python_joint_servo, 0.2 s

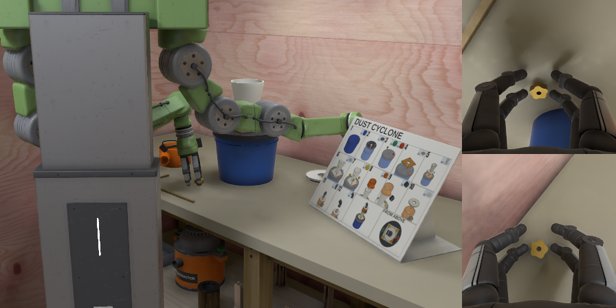R joints 65 34 34 19 -16 -64 158, 273 -887 40, -18 -69 -70, -97 25 0, 37, tips 19 -26 147, 18 26 146, -18 27 146, -18 -26 147. L joints -50 1 63 40 47 -119 -89, 389 -212 23, 0 -17 -98, 100 -1 0, 36, tips 18 25 147, 18 -26 146, -18 -26 147, -18 26 147. Torso joints 632. Base. Camera -1381 -255 594, 96 -4 -27, -4 -100 0
right.servo_j([1.140, 0.594, 0.596, 0.335, -0.285, -1.111, 2.762])
right.gripper.move(0.037)
right.move_thumb(0.019, -0.026, 0.147)
right.move_index(0.018, 0.026, 0.146)
right.move_middle(-0.018, 0.027, 0.146)
right.move_ring(-0.018, -0.026, 0.147)
left.servo_j([-0.868, 0.025, 1.101, 0.697, 0.823, -2.082, -1.555])
left.gripper.move(0.036)
left.move_thumb(0.018, 0.025, 0.147)
left.move_index(0.018, -0.026, 0.146)
left.move_middle(-0.018, -0.026, 0.147)
left.move_ring(-0.018, 0.026, 0.147)
torso.move(0.632)
base.move(0.000, 0.000, 0.000)

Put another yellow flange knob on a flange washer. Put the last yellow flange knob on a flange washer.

right.servo_j([1.140, 0.600, 0.574, 0.332, -0.297, -1.092, 2.768])
right.gripper.move(0.025)
right.move_thumb(0.019, -0.022, 0.147)
right.move_index(0.018, 0.023, 0.146)
right.move_middle(-0.018, 0.023, 0.146)
right.move_ring(-0.018, -0.022, 0.147)
left.servo_j([-0.868, 0.023, 1.084, 0.704, 0.809, -2.059, -1.569])
left.gripper.move(0.025)
left.move_thumb(0.018, 0.021, 0.147)
left.move_index(0.018, -0.023, 0.146)
left.move_middle(-0.018, -0.022, 0.147)
left.move_ring(-0.018, 0.022, 0.147)
